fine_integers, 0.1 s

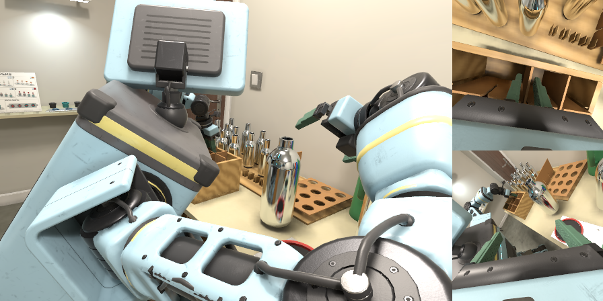R 437 -123 392, -6 88 -48, 84 -21 -50, 110. L 319 548 140, 28 15 -95, 48 -87 1, 24. Base. Camera 127 -632 542, 20 93 -32, 98 -19 8
43698,-12256,39208,-18396,-10453,-5428,11000,31910,54787,13955,-29359,-7606,-4834,2428,0,0,0

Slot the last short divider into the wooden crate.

43682,-12289,39192,-18395,-10453,-5430,11000,31810,54826,19327,-29356,-7608,-4841,2428,-6,-6,0
